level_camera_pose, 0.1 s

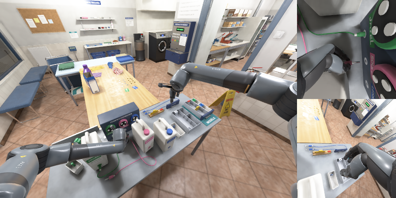R 158 419 514, 1 100 0, 28 0 96, 34, tips 17 22 124, 26 72 124, 6 72 124, -13 40 67. L -168 740 434, 30 56 77, 33 -82 46, 21, tips 20 -44 121, 26 -70 128, 6 -94 130, -13 -37 59. Base. Camera 1687, 0 63 77, 100 0 0
R539605379501600500528500596034t500500500i500500500m500500500r500500500 L458685358530556577533418546021t500500500i500500500m500500500r500500500 B500500500

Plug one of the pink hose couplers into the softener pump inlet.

Rt500499499r500500499 L458686360531554578531417546007t501494497i499509498r500501500
